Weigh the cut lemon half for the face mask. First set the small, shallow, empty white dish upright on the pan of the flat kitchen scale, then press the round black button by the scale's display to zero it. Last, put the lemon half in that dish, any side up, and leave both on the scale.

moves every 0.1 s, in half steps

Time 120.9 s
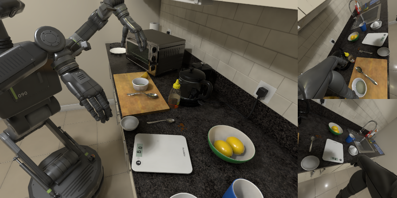C536 R460580344500600500588500452096t515488623i521606624m504606625r487607622l472604602e391557296 L482558440500600500412500548096t515512623i521394624m504394625r487393622l472396602e422541512

R498498498 L498498498
R502506506502496498500
R510516516504490496500
R524532530508482494500
R534546540510474490500
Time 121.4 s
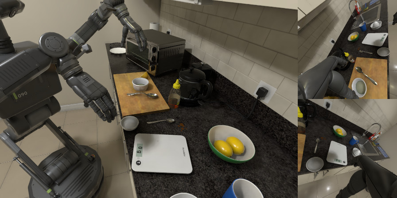C536 R463585348503600504592499460096t515488623i521606624m504606625r487607622l472604602e392560296 L482558440500600500412500548096t515512623i521394624m504394625r487393622l472396602e422540512

R542556546512470490500
R542558550514468490500
R544560552514468490500
R546562554514468490500
R548562554516470492500
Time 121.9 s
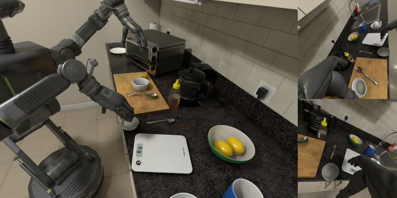C536 R476600362508598517599495487096t515488623i521606624m504606625r487607622l472604602e396573298 L482558440500600500412500547096t515512623i521394624m504394625r487393622l472396602e422541512

R548562554516470492500
R542554546512476494500
R532542536510482494500
R518522522
R504510508502496498500
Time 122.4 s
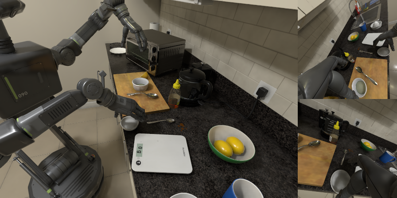C536 R484611371508596526600491502096t515488623i521606624m504606625r487607622l472604602e400583303 L482558440500600500412500548096t515512623i521394624m504394625r487393622l472396602e422540512

hold
hold
R498498500
R498502500
R498516500
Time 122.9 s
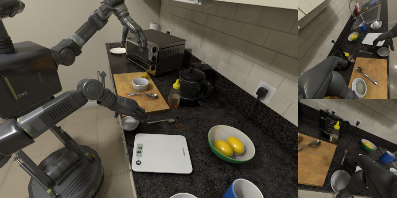C536 R484612372508596526600491503096t515488623i521606624m504606625r487607622l472604602e400584303 L482558440500600500412500548096t515512623i521394624m504394625r487393622l472396602e422540512

R498530500
R498544500
R498548498
R496546498502500500500
R496536500
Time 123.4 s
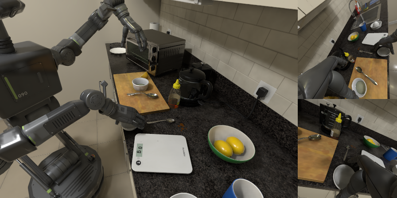C536 R484623372508596526600491503096t515488623i521606624m504606625r487607622l472604602e399589303 L482558440500600500412500548096t515512623i521394624m504394625r487393622l472396602e422540512

R498518500
R498506500
hold
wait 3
R498496498
R496494498
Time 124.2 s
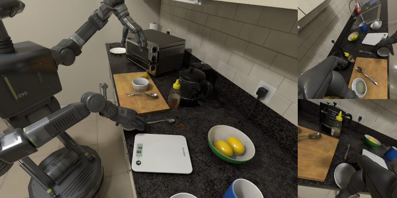C536 R484625372508596527600491503096t515488623i521606624m504606625r487607622l472604602e399591303 L482558440500600500412500548096t515512623i521394624m504394625r487393622l472396602e422540512

hold
R496496498
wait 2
L496498500r500501500
Rt500505501i500495501m500495500r500495500l500497502 L498504506500492498500t500494501i500506501m500506500r500506500l500504502
L502512512500482498500t500489501i500511501m500512500r500512500l500509504
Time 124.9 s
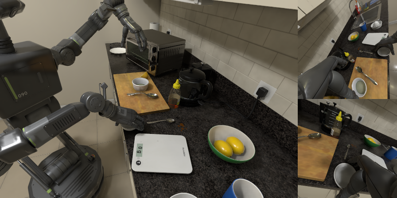C536 R484625372508596527600491503096t515489623i521605625m504606625r487606622l472604602e399591303 L482558440500600500411500546096t515511623i521396625m504395625r487395622l472396603e422541512

Rt500504501i500495501m500495500r500495500l500497502 L506520520500472498500t500492501i500509501m500512500r500512500
Rt500506500i500494500m500495500r500495500l500496502 L508526526498464498500t500494500i500505500m500505500r500505500
Rt500506500m500495500r500495500 L508530530498460496500t500498500i500501500r500503500l501503502
Ri500496500m500495500r500495500l500497502 L508530532500460496500t500493501i500503500m500501500
Rt500505500i500495500m500495500r500495500 L508528530500460496500t500498500i500501500m500502500r500502500
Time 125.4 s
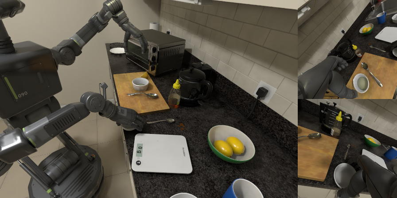C536 R484625372508596527600491503083t515498624i521596625m504597625r488597622l472598605e399591303 L485565447502600499402503517080t515500624i521406626m504405625r488406622l472405607e421545515

Rt500506500i500495500m500495500r500495500l500498501 L508530530500460496500t500496500i500501500m500501500
Rt500502500i501500500m500495500r500495500l501495502 L508530528500460496500t500492500i500504500m500502500
Ri500501500m500495500r500495500l500495502 L508530530502460498500t500499500i500501500m500501500
Rm500495500r500495500 L508530530502460498500t500503500
Rt500508501i499495501m500499500l500497501 L508530530502460496500
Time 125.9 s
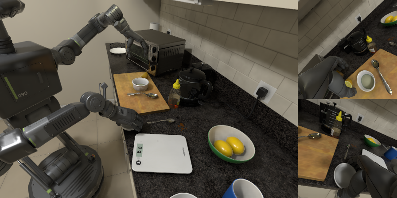C536 R484625372508596527600491503080t515498624i521595625m504591625r488589622l473590609e399591303 L488574455505600501402505482073t515495625i521408626m504407625r488407622l473406608e420546516

Rt500514501i500492501m500499500 L510532530502460496500
Rt500519501i500490501m500498500 L510532530502460496500
Rm500496500 L510532530502460498500
L510532530502460498500
L510532532502460498500
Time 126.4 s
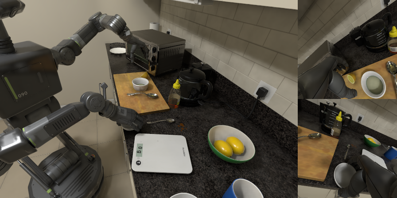C536 R484625372508596527600491503077t515501624i521594625m504592625r488588622l473587610e399591303 L491582463507600504414508449076t515499625i521408626m504407625r488407622l473406608e422544514

R498494498500502500500t501516500 L510532532502460496500
R500478496 L512532534502460496500
R504456492500504500500 L512536534504458498500
R516434482500510500500 L512536536504460498500
R528422468500518500500e514462512 L512536536504460498500
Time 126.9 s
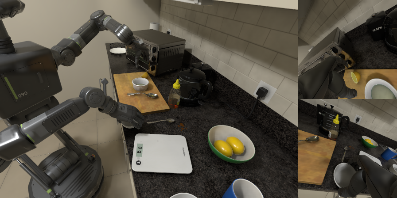C536 R486617370508596526600492499075t515503624i521594625m504592625r488588622l473588610e400586303 L495592472507599509438511422076t515499625i521408626m504407625r488407622l473406608e426541510

R546440452500526500500 L512538538502460498500
R558464440500532498500 L512540540502460498500
R566486432500536498500 L512534534502468498500
R568492428500538498500 L508526526502478498500
R568498430500538500500 L502512514502488500500
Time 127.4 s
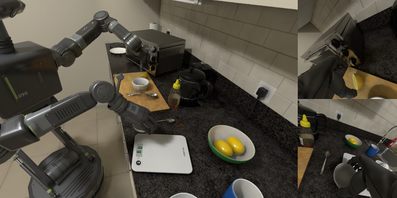C536 R499609357514596523597492475075t515503624i521594625m504592625r488588622l473588610e404580308 L498601481505599512462513408076t515499625i521408626m504407625r488407622l473406608e431542507

R566500430500536500500
R562508434500532498500
R558516436498530498500e526482556
R546522450498522498500e522480552
R532520466498516498500e516486544
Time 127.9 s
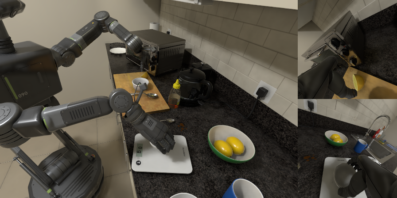C536 R517612339520596518585492448075t515503624i521594625m504592625r488588622l473588610e410576320 L498602482505599513465514407076t515499625i521408626m504407625r488407622l473406608e432541506

R514514482e510496526
hold
hold
hold
hold
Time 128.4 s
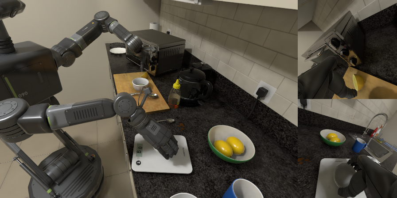C536 R519614337522596517583491445075t515503624i521594625m504592625r488588622l473588610e411575323 L498602482505599513465514407076t515499625i521408626m504407625r488407622l473406608e432542506

L498498500
hold
L496496500
R496498500
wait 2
R498496500
hold
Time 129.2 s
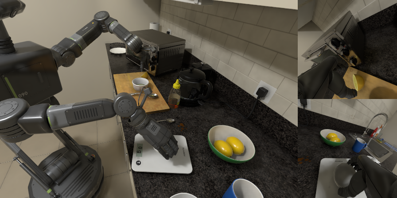C536 R519615337521596517583491445075t515503624i521594625m504592625r488588622l473588610e411576323 L498602482505599513465514407076t515499625i521408626m504407625r488407622l473406608e432542506

R496500500 L496506498
R496506500 L496524500
R496514498502500500500 L498542502
R498516500 L498552502500500498500
R498516500 L498552502
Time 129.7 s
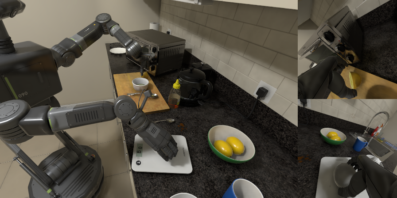C536 R519618337521596518583492445075t515503624i521594625m504592625r488588622l473588610e411577323 L498611482505599513465514407076t515499625i521408626m504407625r488407622l473406608e433545507

R498514500 L498546502
R496510498 L498532500
R496504498 L498514500
hold
hold
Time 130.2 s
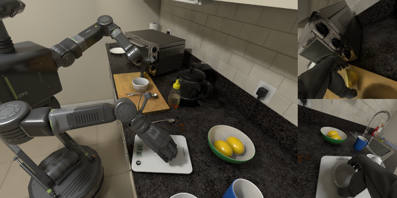C536 R519620337522596518583492445075t516503624i521594625m504592625r488588622l473588610e411578323 L499617483505599513465514407076t515499625i521408626m504407625r488407622l473406608e435547507

hold
Rt500507500i499495500m500498500l500501500 Lt500496500i500504500m500505500r500505500l500504502
R496504500t500501500i500500501m500499500l500501500
Rt500499500i500501500m500501500r500501500 Li500504500m500505500r500505500
Rt500499500i500501500m500502500r500502500l500501500 L496496498t500496500i500504500m500505500r500505500l500506501
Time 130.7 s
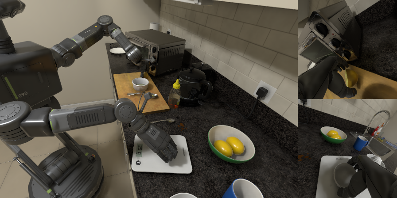C536 R519620337521596518583492445079t516501624i521597625m504593625r488588622l473588610e411578323 L499617483505599513465514407068t515495625i521412626m504412625r488412622l473410609e435547507

Rt500498500i500501500m500503500r500503500l500502499 Li500504500m500505500r500505500l500505500
Rt500498500i500502500m500503500r500504500l500503499 Lt500496500i500504500m500505500r500505500l500505500
Rt500491500i500505500m500508500r500513500l500511496 Lt500497500i500504500m500505500r500505500l500503500
R498494498t500488499i500505500m500511500r500516500l500512495 Lt500496500i500505500m500505500r500505500l500505500
R498474498498500498500i500505500 Lt500496500i500505500m500505500r500505500
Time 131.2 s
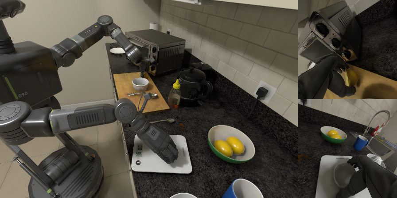C536 R519620337521596518583492445096t516490624i521603625m504603625r488603622l473599605e411579323 L498617483505599513465514407056t515490625i521419626m504420625r488420622l473419609e435547507

R494450498494500496500i500504499l499507496 Lt500496500i500505500m500505500r500505500l500504500
R484432482484500494500t499499500r500502500 Lt500501500i500505500m500500499r500505500l500504500
R472432460476502492500l499503498 Li500505500m500499500r500505500l500504500
R462450440468504488500 Li500505500m500499500r500505500l500504500
R456476430466506488500 Lt500496500i500501500m500501500r500502500l500502500
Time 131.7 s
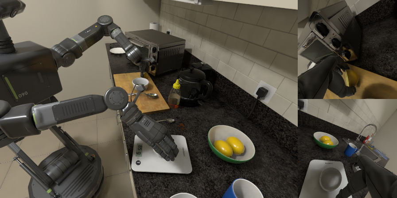C536 R514607328529596499581475447096t515488623i522606624m504606625r488607622l473601604e407571314 L498617483505599513465514407054t515491625i521425626m504420625r488428622l473425609e435547507

R456500430466506488500 Lt500490499i500503499m500503499
R460514438468508488500 Lt501484498i500505499m500504499
R474536462476506492500 Lt501485499i500507499
R488552486486504496500 L498494500t501485499i500510499m500506500r500501500l500501500
R496550498 L500476496500502500500i500511498m500507499r500502500l500502500
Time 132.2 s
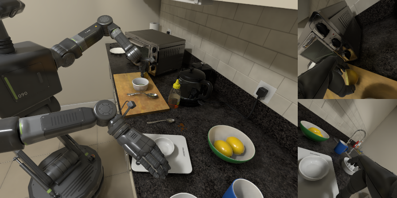C536 R508614316535591477576458450096t515488623i522606624m504606625r488607622l473601604e401572304 L498616483505599513465514407049t516486625i521424626m504421625r488428622l473426609e435547507

R498536500498500498500 L500454492500508500500t500486498r500503500l500503500
R496518498 L498426486500514498500
L494414482500522498500
L494426480498530498500
L494450480496534500500
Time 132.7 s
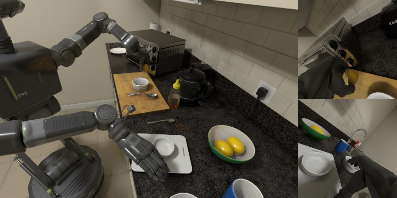C536 R508617316535591477575458450096t516489623i522606624m504606625r488607622l473601604e401575304 L498600479508599511449513415048t515487624i521425625m504423625r488430622l472428609e429544509

Rt499498499 L492474482496534500500
R498504500 L492482482494536498500
L490490482494536498500
L492492482494534498500
Rt500497499 L492496486496528498500
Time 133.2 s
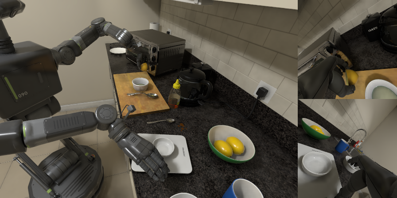C536 R508617316535591477576458450096t515489623i522606624m504606625r488607622l473601604e401575304 L497597475511599503426510433048t515487624i521425625m504423625r488430622l472428609e422552517

L492496488498520498500
L494496494498512500500
Rt499496498
L500496500500500500500
Rt499496498 L498498498
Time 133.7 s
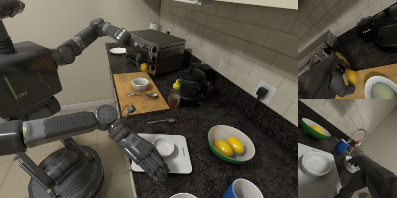C536 R508617316535591477576458450096t515488623i522606624m504606625r488607622l473601604e401575304 L496597474512599501422510439048t515487624i521425625m504423625r488430622l472428609e420553519

L498498498
R496494500t499495498 L496496496500504500500
R496480500 L496496494498512500500t502485498i499509499
R492456496500500500500t500496498 L494496488496522500500
R484436492t501500500 L492494484494532500500
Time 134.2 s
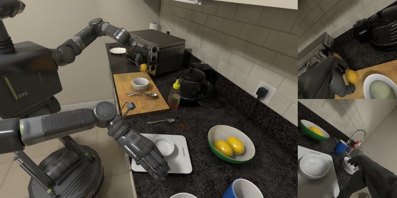C536 R507612316535591477576458450096t514483620i522606624m504606625r488607622l473601604e401573303 L496597472511599498415508447048t516486624i521425626m504422625r488430622l472428609e418553520

R468430484502500504500t501503502 L490494482494538500500
R450440474504500506500t501504503 L490494482494540500500
R436448466506500508500 L492496478494540500500
R432458462506500510500 L494496476494540500500
R432460460506500510500 L494496476494540502500
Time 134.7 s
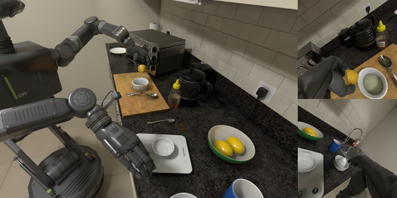C536 R494599309529594481578465448096t516488623i522606624m504606625r488607622l472602604e391564293 L494597466508599489402506480048t516486624i521425626m504423625r488430622l472428609e410551522

R432460462506500510500 L494496474494540502500
R432460462506500508500 L496496470494540504500t500486498
R436462464506500508500 L498496466494540504500
R444468468506500508500 L500496458494540504500
R458476478504500506500 L500498448496540502500
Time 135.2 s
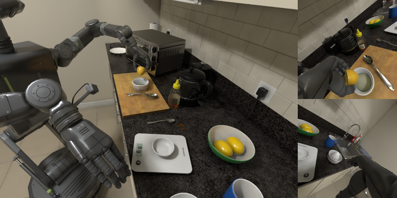C536 R478590301523596485580472447096t516487623i522606624m504606625r488607622l472602604e378559283 L494596458500598482401502514048t516486624i521425626m504423625r488430622l472428609e411555523

R472486486502500504500 L506500432498536502500
R488492492 L512500412500528502500
L518502404500518500500
L522502400502506498500e626652426
L524502398502498496500
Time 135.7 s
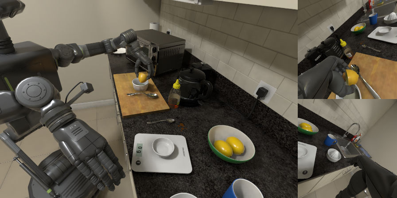C536 R476589300522597486580474447096t516488623i522606624m504606625r488607622l472602604e375558282 L498598436496599483405502531048t516486624i521425626m504423625r488430622l472428609e434581514

L524496388504496494500
L522500386506496494500
L522498382506496494500
R496498500 L524500384504496494500
L524500384504496494500
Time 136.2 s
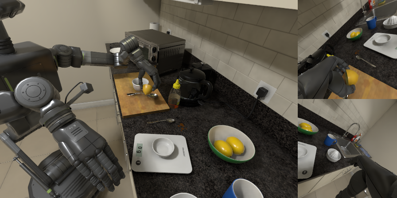C536 R476589299522596486580474447096t516488623i522606624m504606625r488607622l472602603e375558282 L505598407501599487404505528048t516486624i521425626m504423625r488430622l472428609e457595484

L524502386504496494500
L524502386504496494500
L526502384504494494500
L526500386504494494500t499486498m501506499
L524500386504496494500
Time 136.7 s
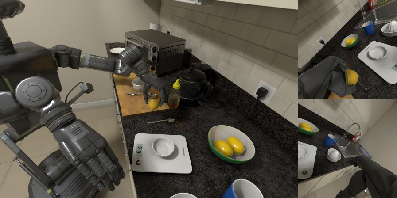C536 R476589299522596486580474447096t516488623i522606624m504606625r488607622l472603603e375558282 L512599378506599492403508524048t515486624i521425626m504423625r488430622l472428609e466594456

L524502386504496494500
L526502388504496494500
L526504390504496494500
L524510392504496494500
L522520400502500494500
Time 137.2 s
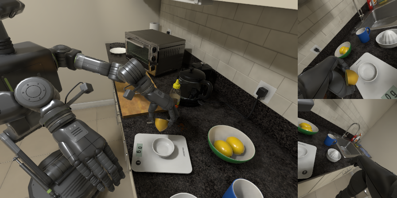C536 R476589299522596486580474447096t516488623i522606624m504606625r488607622l472603603e375558282 L519601350510599497403511521048t514486624i521425626m505423625r488430622l472428609e465588427

L520530410502504496500
L516538434500508496500t502485498e480490442
L510538456500510498500
L506524482
L502512498
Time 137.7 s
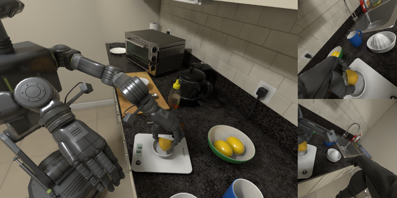C536 R476589299522597486580474447096t516488623i522606624m504606625r488607622l472603603e375558282 L522609336512599497404512527048t515486624i521425626m505423625r488430622l472428609e460586414

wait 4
R498498502
hold
hold
L498496504
hold
L498504504
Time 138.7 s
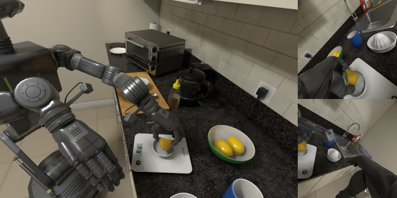C536 R476589299522597486580474447096t516488623i522606624m504606625r488607622l472603603e375558282 L522609337512599497404512527047t515486624i521425626m505423625r488430622l472428609e460586414

L498514504
L498522504
L496522502
L496516502
hold
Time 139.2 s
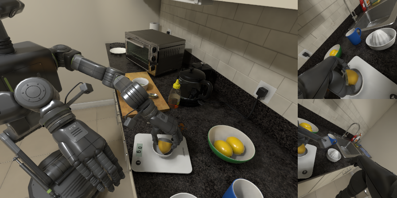C536 R476589299522597486580474447096t516488623i522606624m504606625r488607622l472603603e375558282 L522614337512599497404512527047t515486624i521425626m505423625r488430622l472428609e460590415

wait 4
Lt501493499i500505499m500503499
Lt501500500i500501500m500501500
Lt500501500i500499500m500499500r500499500l500499500
Lt500501500i500498500m500498500r500498500l500498500
Lt499501500i500497500m500497500r500497500l500497500
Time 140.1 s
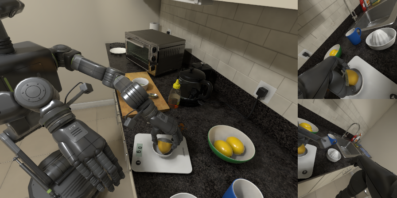C536 R476589299522597486580474447096t516488623i522606624m504606625r488607622l472603603e375558282 L522614337512599497404512527052t516489624i521424626m505421625r488430622l472428609e460590415

Lt499502500i500497500m500497500r500496500l500496500
Lt499504500i500493500m500495500r500490500l500492500
Lt500502500r500488500l500489500
Lt500499500m500498500
Lt500498500
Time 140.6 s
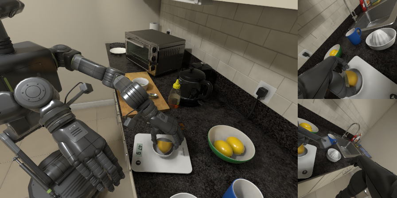C536 R476589299522596486580474447096t516488623i522606624m504606625r488607622l472603603e375558282 L522614337512599497404512527061t515492624i521417626m504416625r488417622l472416609e460590415

L498484502l500498500
L498460502
L490430508
L476406520
L458402536
